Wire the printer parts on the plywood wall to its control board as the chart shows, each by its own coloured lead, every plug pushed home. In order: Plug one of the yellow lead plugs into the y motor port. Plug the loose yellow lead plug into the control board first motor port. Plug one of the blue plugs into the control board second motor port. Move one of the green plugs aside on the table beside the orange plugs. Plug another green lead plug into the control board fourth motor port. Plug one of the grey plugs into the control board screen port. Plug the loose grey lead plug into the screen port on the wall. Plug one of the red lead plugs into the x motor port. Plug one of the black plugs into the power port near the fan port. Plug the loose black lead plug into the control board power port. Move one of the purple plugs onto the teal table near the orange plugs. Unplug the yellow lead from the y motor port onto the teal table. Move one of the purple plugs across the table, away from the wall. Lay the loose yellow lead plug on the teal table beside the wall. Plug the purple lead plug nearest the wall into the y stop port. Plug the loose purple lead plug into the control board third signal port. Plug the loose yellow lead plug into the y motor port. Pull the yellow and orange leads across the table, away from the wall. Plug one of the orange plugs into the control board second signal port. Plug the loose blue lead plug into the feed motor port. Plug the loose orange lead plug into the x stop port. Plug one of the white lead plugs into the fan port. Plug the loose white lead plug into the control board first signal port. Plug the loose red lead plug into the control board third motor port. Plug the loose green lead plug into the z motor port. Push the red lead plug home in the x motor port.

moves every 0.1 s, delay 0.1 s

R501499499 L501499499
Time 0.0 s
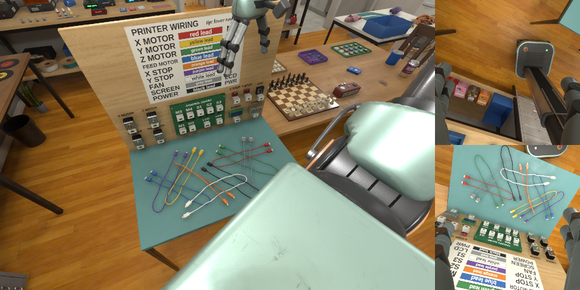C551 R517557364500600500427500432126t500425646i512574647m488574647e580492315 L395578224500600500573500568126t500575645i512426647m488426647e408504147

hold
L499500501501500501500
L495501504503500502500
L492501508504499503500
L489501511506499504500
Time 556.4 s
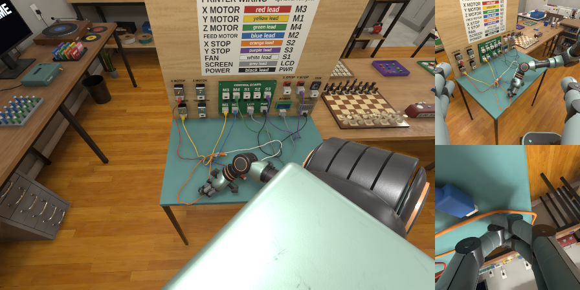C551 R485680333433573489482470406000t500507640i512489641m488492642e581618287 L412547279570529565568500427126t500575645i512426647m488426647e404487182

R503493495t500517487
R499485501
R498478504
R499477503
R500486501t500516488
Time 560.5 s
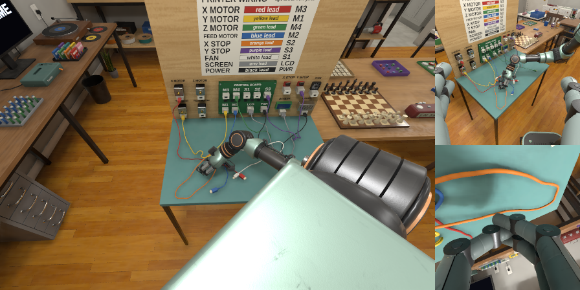C551 R482673356432573490481469407000t500501638i512491640m488494641e574617303 L412547279570529565568500427126t500575645i512426647m488426647e404487182

R496514517
R498512508
R500508501
R501505499
R496502498
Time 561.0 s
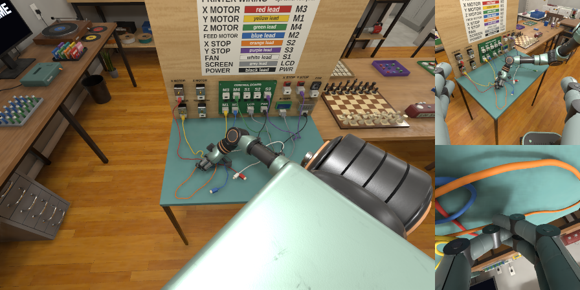C551 R480679363432573490481469407000t500501638i512491640m488493641e566619306 L412547279570529565568500427126t500575645i512426647m488426647e404487181

R490500498
R485499496
R484499495
R485499495
R486499495t500499502i500505505m500503504
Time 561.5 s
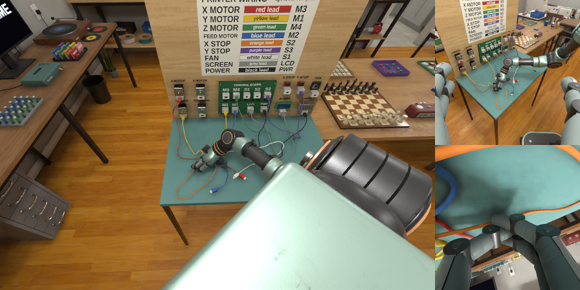C551 R474680362433573490480470407000t500501638i512491639m488493641e561622305 L412547279570529565568500427126t500575645i512426647m488426647e404487182

R486499494t500509495i500497500m500495498
R485499493t500518489i500490495m500488493
R486500493m500488492
R486500493t500517490
R486499492
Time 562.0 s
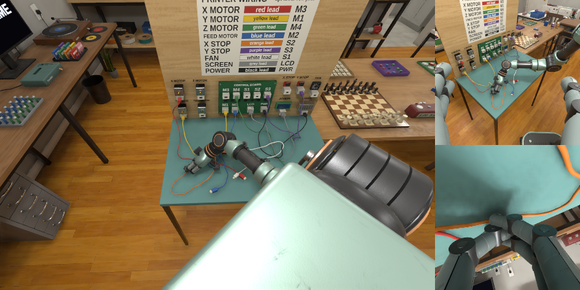C551 R467680359433573490480470407000t500505638i512488639m488491641e554624303 L412547279570529565568500427126t500575645i512426647m488426647e404487182

R486499491i500491495m500488493
R486500491t500516490
R487500491
R488500490m500487492
R488500489t500516489i500490494
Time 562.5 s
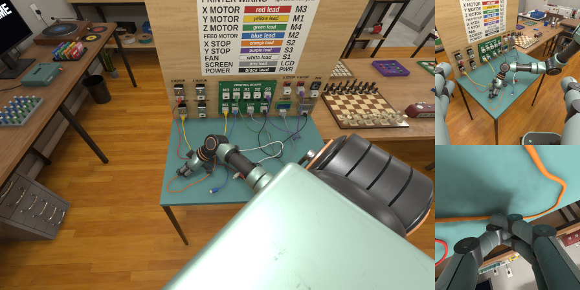C551 R459680355433573490480470407000t500506639i512489640m488492642e549626300 L412547279570529565568500427126t500575645i512426647m488426647e404487182

R488500489
R488500489t500517489m500486492
R489500489t500517488m500486491
R489500488
R490500487i500489493
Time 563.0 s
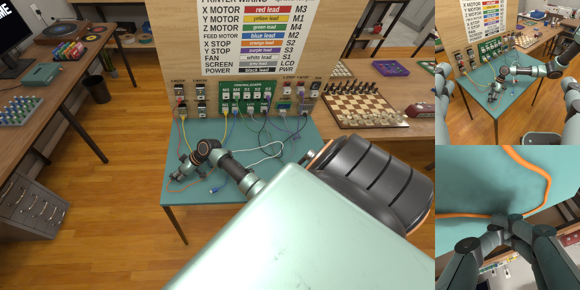C551 R453680350433573490480470407000t500506640i512489640m488492642e544628296 L412547279570529565568500427126t500575645i512426647m488426647e404487182

R490500487
R491500487t500517487
R491500487
R491500487t500488505i500515506m500512504
R491500486
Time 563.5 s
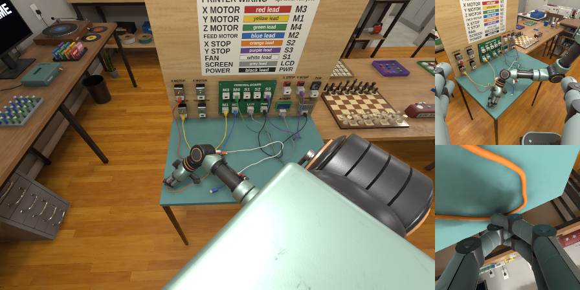C551 R448680344433573490480470407000t500507640i512489640m488492642e540629290 L412547279570529565568500427126t500575645i512426647m488426647e404487182

R496496490t500509495i500495498m500492496
R501490496t500519487i500485492m500482490
R506480501
R509473503
R508478502i500488492
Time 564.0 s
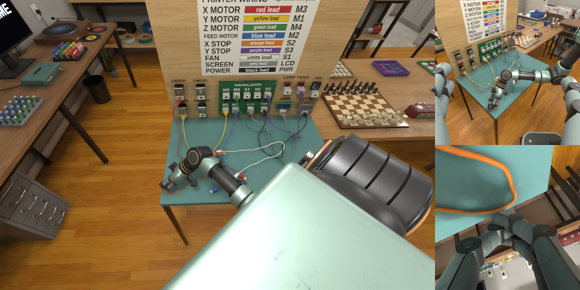C551 R446676340433573490480470407000t500507640i512490641m488493642e540630287 L412547279570529565568500427126t500575645i512426647m488426647e404487182

Rt500488505i500514505m500512504
hold
R500499500i500513505m500511504
Rt500490504
Ri500511505m500509504
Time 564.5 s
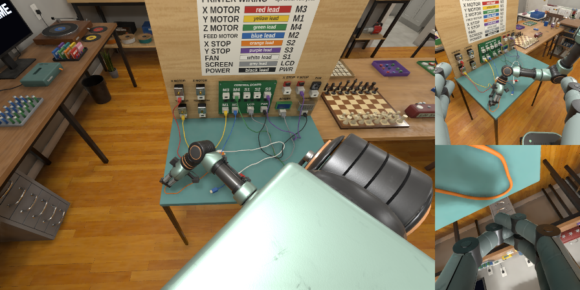C551 R448671341433573490480470407000t500504641i512493642m488496643e542629288 L412547279570529565568500427126t500575645i512426647m488426647e404487182

Rt500489504
R501499500i500512505m500510504
R501499500t500489504
Rt500489504
R501499500t500489504i500513505m500511504
Rt500489504
Rm500512505
Rt500488504i500514506
hold
Rm500513505
Rm500513505
Rm500512505
Ri500514506
Rt500488504
hold
Ri500514507
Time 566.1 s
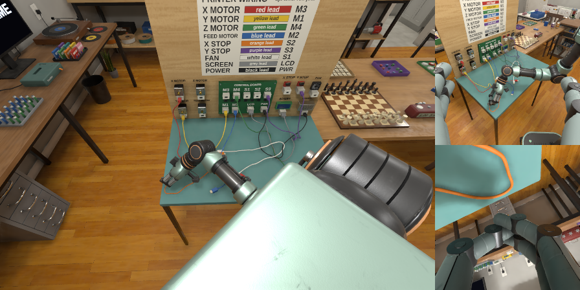C551 R448671341433573490480470407000t500502639i512492640m488495641e542629288 L412547279570529565568500427126t500575645i512426647m488426647e404487182

Rt500489504i500513507m500512506
hold
Rt500489503
Rt500489503
hold
R503502500500499500500
R507509501500497500500m500513506
R510515501500495500500
R510517501500494500500
R508515500500495500500
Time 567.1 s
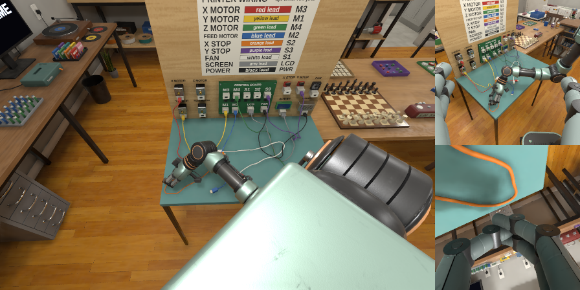C551 R451675341433573487485469406000t500501639i512491640m488493641e543629290 L412547279570529565568500427126t500575645i512426647m488426647e404487182

R505512499500496500500
R501507497500497500500
R497503493500497500500
R494500490500497500500
R493499488500496500500
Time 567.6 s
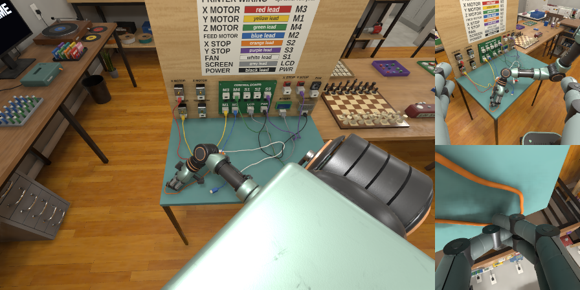C551 R451680340434573482491469405000t500501639i512491640m488493641e543629291 L412547279570529565568500427126t500575645i512426647m488426647e404487182

R493499488501496500500
R494500489501496500500i500515507
R494499488500496500500
R494499489500496500500
R493499489500497500500
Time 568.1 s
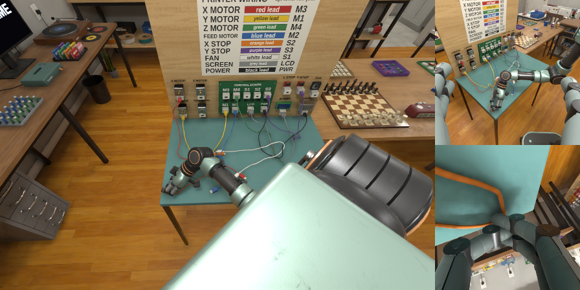C551 R448680334436573478498470405000t500501638i512491640m488493641e539629288 L412547279570529565568500427126t500575645i512426647m488426647e404487182

R493499489500497500500t500500501i500504504m500502503
R493499489500496500500t500511494i500496499m500494498
R493499489500496500500t500519488i500490495m500488493
R493499489500496500500m500488493
R493499488500496500500t500517489
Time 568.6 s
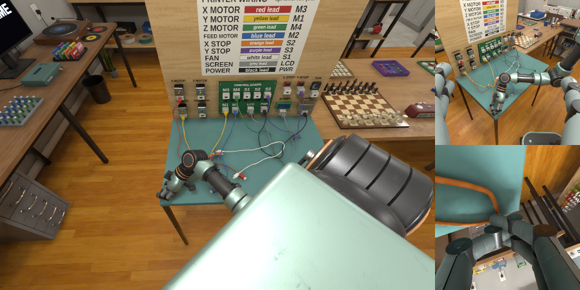C551 R444680328437574474504470405000t500503639i512488639m488491641e534630285 L412547279570529565568500427126t500575645i512426647m488426647e404487182

R494500489500497500500t500516490
R494501490499497501500i500491495m500488493
R495503490t500516490
R495505490500499500500t500517489m500487492
R495506490
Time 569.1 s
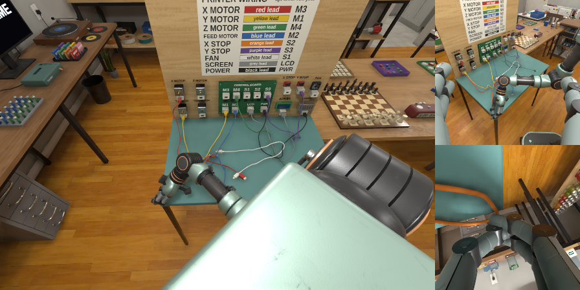C551 R440680323438573470510470405000t500505639i512488639m488491641e530630283 L412547279570529565568500427126t500575645i512426647m488426647e404487182

R496505491
R499502494
R503498499t500518488i500490494
R507491504m500486491
R510485508500502500500
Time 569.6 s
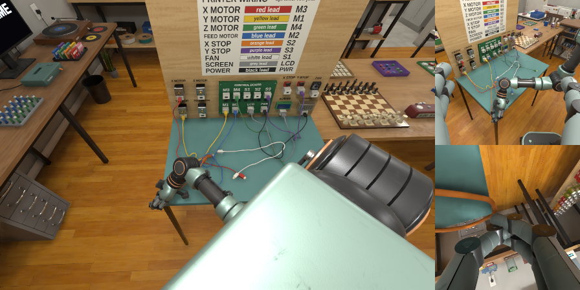C551 R439681320439573470510470405000t500506640i512489641m488492642e529629280 L412547279570529565568500427126t500575645i512426647m488426647e404487182

R513479509500505500500
R516473508500507500500
R521471506500509500500
R530475505500509500500t500488505i500513506m500511505
R538481503500508501500i500514506m500512505
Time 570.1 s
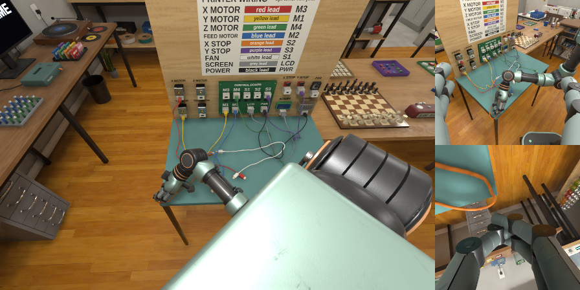C551 R446670324437574477500470405000t500507641i512490641m488492642e537630280 L412547279570529565568500427126t500575645i512426647m488426647e404487182

R542486503500508501500i500513505m500511504
R543489502499508500500i500512504
R543492503499508500500t500490503m500509503
R543494503500508500500m500510503
R543496503500508501500t500489504i500512505
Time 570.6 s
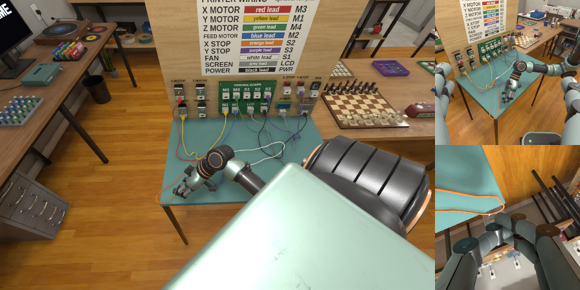C551 R466663326434574486486470406000t500504641i512493642m488496643e564627281 L412547279570529565568500427126t500575645i512426647m488426647e404487182

R543498503500508501500
R543500503500508500500i500513505
R537501502500507500500t500489504m500511504
R520500501
Rt500488504i500513506m500512505
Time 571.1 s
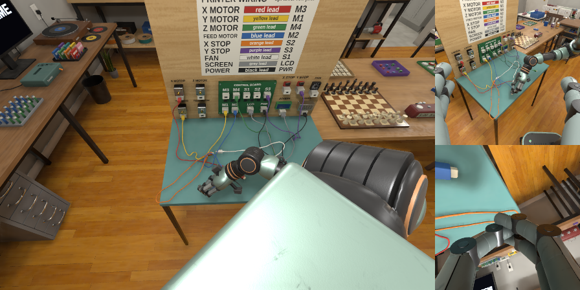C551 R488662328432574496473470409000t500504641i512493641m488496642e595606292 L412547279570529565568500427126t500575645i512426647m488426647e404487182

Ri500514506
hold
hold
hold
R502500499t500488504i500514506
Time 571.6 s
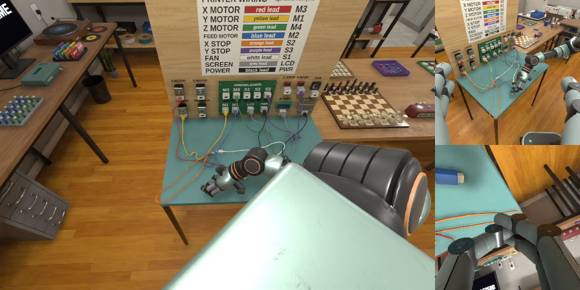C551 R489662328432573496472470409000t500503640i512493641m488496642e597604293 L412547279570529565568500427126t500575645i512426647m488426647e404487182

hold
Ri500513506m500512505
R500499499m500511505
Rt500489503
hold
Rt500490503
R501490500t500487503i500516507m500515506
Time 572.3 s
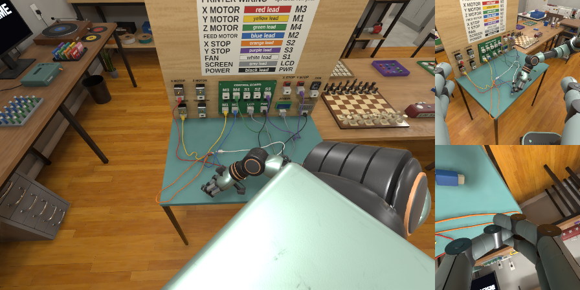C551 R489663328432573496472470409000t500502639i512492640m488494641e597604293 L412547279570529565568500427126t500575645i512426647m488426647e404487182

R502479501500501500500t500480504i500524508m500522507
R506477506500508496500t500474505i500529508m500526507
R511483513500518493500t500473505m500530508
R518492523499526490500i500527508m500527508
R524500533498531488500t500489502i500512502
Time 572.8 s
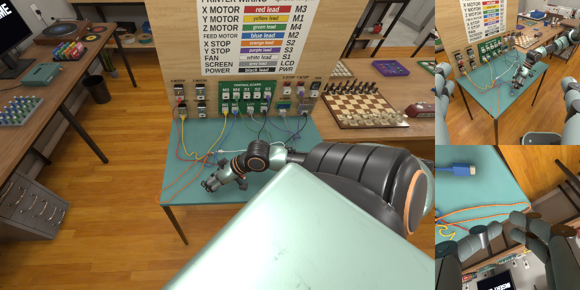C551 R492655332438578507455472415018t500480643i512514646m488515647e602594302 L412547279570529565568500427126t500575645i512426647m488426647e404487182

R530506541497534487500t500498501i500504500m500503500
R533508546495536487500t500502502
R534509548493536488500t500503501i500499499m500499499
R534509548491537488500t500503501i500499500
R533509546489536490500i500499500m500499499
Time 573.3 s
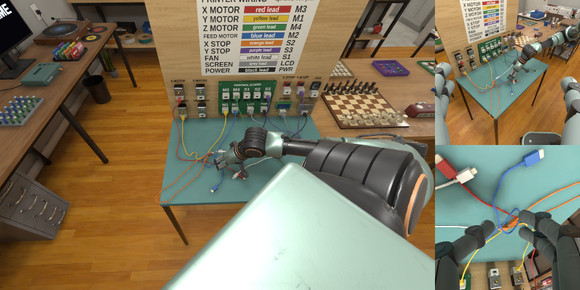C551 R509659356469591528410482460027t500476645i512521647m488521647e600589311 L412547279570529565568500427126t500575645i512426647m488426647e404487182

R533509546488537491500t500502500i500499500m500499500
R531509543487536493500t500502500m500499500
R528508539487536495500i500499500
R523506533487535497500m500499500
R517504524487533499500i500499500
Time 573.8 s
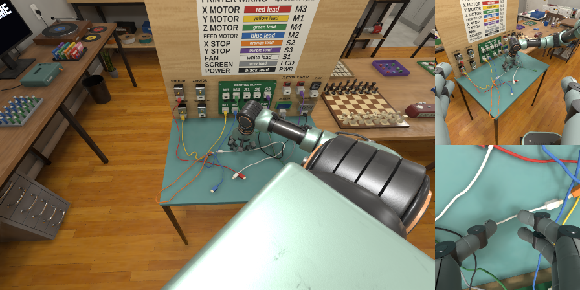C551 R527664380499599513406495534023t500479645i512520647m488520647e586600318 L412547279570529565568500427126t500575645i512426647m488426647e404487181

R511502515489528500500
R505500507492521501500t500501501i500499500m500499500
R502499501495513501500
hold
hold
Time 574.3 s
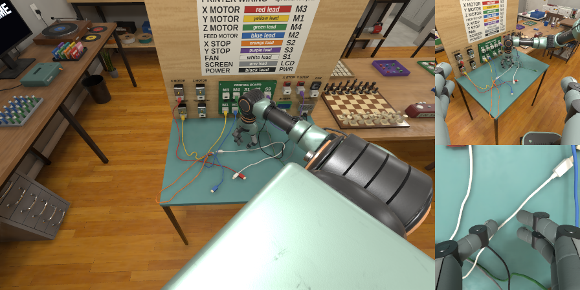C551 R530665384500600499423501564022t500480646i512519647m488519647e579602322 L412547279570529565568500427126t500575645i512426647m488426647e404487181

hold
hold
B502504500
B506513500
B512526500
B518537500
